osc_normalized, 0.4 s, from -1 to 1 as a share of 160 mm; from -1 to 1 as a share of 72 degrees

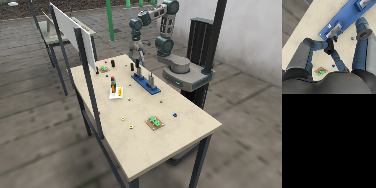R 322 -205 153, 0 0 -100, 99 -10 0, 16, tips 0 -17 156, 97 0 156, 0 18 156, -97 0 156. Base. Camera 1042 828 732, -48 -66 -58, -80 60 -2

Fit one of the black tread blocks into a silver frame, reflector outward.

[-0.004, -0.004, -0.291, 0.000, 0.000, 0.000, 0.99, 0.000, 0.000, 0.000, 0.000, 0.000, 0.000, 0.000, 0.000, 0.000, 0.000, 0.000, 0.000, 0.000, 0.000, 0.000]
